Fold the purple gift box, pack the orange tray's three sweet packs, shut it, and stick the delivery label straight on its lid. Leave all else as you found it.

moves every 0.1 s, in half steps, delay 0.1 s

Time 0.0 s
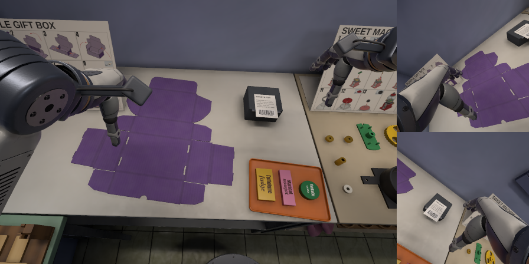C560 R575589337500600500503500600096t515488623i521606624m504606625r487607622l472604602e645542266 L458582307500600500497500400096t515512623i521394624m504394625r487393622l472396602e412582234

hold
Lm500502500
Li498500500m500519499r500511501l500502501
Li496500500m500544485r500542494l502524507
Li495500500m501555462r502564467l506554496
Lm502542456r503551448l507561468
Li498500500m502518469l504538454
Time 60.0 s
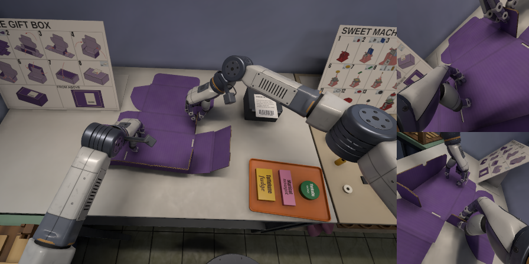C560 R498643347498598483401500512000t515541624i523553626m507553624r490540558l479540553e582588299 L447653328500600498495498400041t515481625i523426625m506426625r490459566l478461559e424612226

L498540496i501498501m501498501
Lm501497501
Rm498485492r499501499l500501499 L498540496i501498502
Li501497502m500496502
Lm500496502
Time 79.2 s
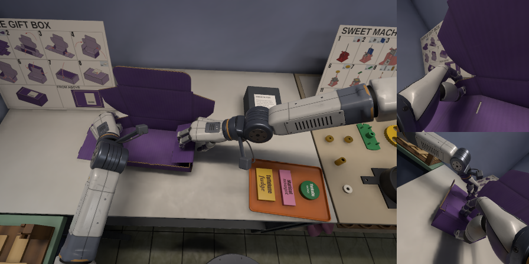C560 R494639317465593506408464514041t515520625i524575625m507576625r490540566l478540559e601558300 L431646340499589547558538428000t515449621i522439624m506433624r490457556l478458551e432627219

R494526500498500494500m499498500
R488530501497500486500
R480528503495500482500m500498500
R474522507497500480500i500499500m500498500
R474520505497500480500
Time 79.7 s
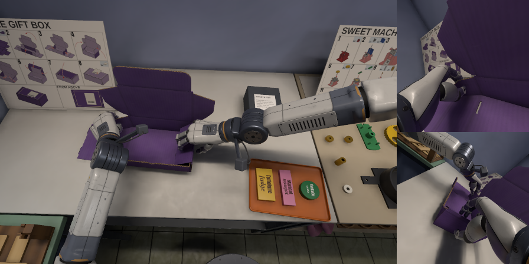C560 R492644317472596504405472514040t515520625i524575625m506575625r490540565l478540559e592557301 L431646340499589547558538428000t515449621i522439624m506433624r490457556l478458551e432626219

R478522505495500476500 Li498518492
R482524503495500474500e448494494
R488522501495500482500e462494494
R494512502498500494500t500504499m501499500r499500504e488498498
R502490500500500510500t501507499i500499500r500500502e522502503
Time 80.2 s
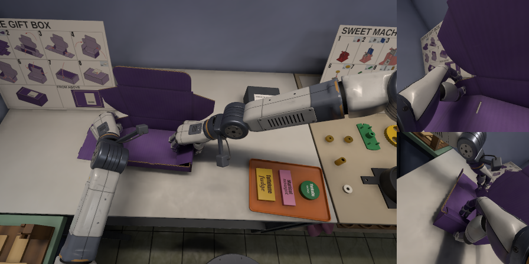C560 R489647317489599502402489515044t514515625i524574625m506574625r490540565l478540559e583555299 L431646340499588547558538428000t515449621i522439624m506433624r490457556l478458551e432627219

R508472500501500522500t501512498i500497499m500497499r500500499l501500499e546504506
R506468502503500530500t502517497i499494499m499494498l501500497
R502474502505500532500m499494498r500500497
R498484502505500532500t501515498m500496499r500500497
R494486504505500530500t501512498i501500500m500499500r500500497l500500498
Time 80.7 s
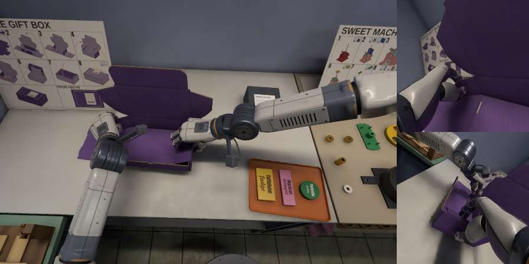C560 R489641317473596504405473514038t515517624i523570624m506570624r490541565l479540557e592556300 L431646340499589546558538428000t515449621i522439624m506433624r490457556l478458551e432627218

R494492504503500522500t500509499r500500497l500500498
R496494504501500516500t499507500i501501501m500501501r500500497l500500498
R496496502t498506500i500501501m500501501r500500497l500501498
Rt498506500i500501501m500501501r500501498l500501499
Rt499506499i500501500m500501500r500501500l500500501
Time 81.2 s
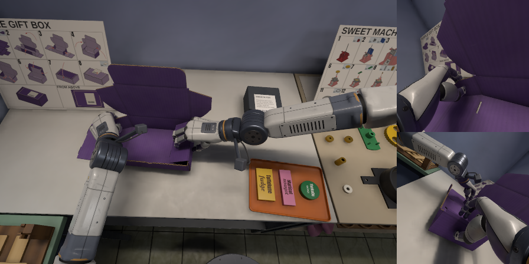C560 R489639317457590506411457513040t516516625i524571625m506571625r490540560l479540554e601566301 L430646340499589546558538428000t515449621i522439624m506433624r490457556l478458551e432626219

Rt499506499r500500502
Ri500501500l501499503
Rt499506499r500500502
R496502502500500498500t500513499i500498500m500498500r500500502
R498508500498500490500
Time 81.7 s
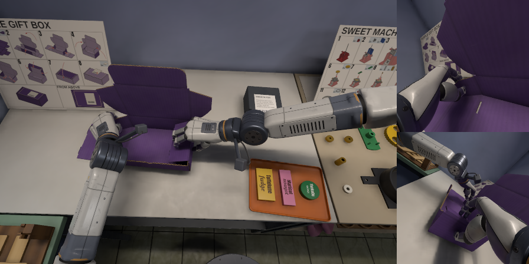C560 R489639317457590506411456513043t515515625i524573626m506572625r490541562l479540556e601566301 L430646340499589546558538428000t515449621i522439624m506433624r490457556l478458551e432626219

R496514500497500478500t500512499
R494518502496500464500i499498499m500498499
R494518504494500456500t499507499i499498499m500498499
R496518504492500452500
R500518504494500460500t499508499i500497500m500497500
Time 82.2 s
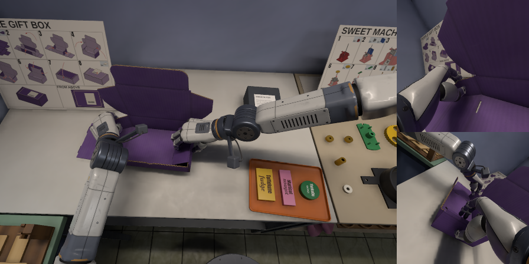C560 R489642317477597503404477514035t515521624i523570625m506570624r490541563l479540557e590556300 L431646340499589546558538428000t515449621i522439624m505433624r490457556l478458551e432626219

R506516502t500508499i500496500m500496500r500500499
R508514500499500488500t500508499i500495500m500495500l500500499e492502500
R508518500499500484500t500508498i500495499m500495499e492512502
R506524500497500478500i500494499m500494499r500500499
R506532502495500478500t500506499i500494499m500494499
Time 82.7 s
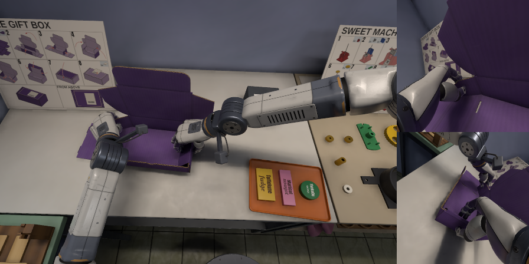C560 R491645317500600500401500515024t515528623i523567625m506567624r490541561l479540556e582554299 L431646340499588547558538428000t515449621i522439624m506433624r490457556l478458551e432626219

R506534500495500482500t499507499m500494499e480522501
Ri499495499e490518502
R508528500498500494500t501510497i499497499m500496499l500501499
Rt502511497i499497499m500496499r500500502 Lt505483491m500514494
Rt502512496i499496499m500495498
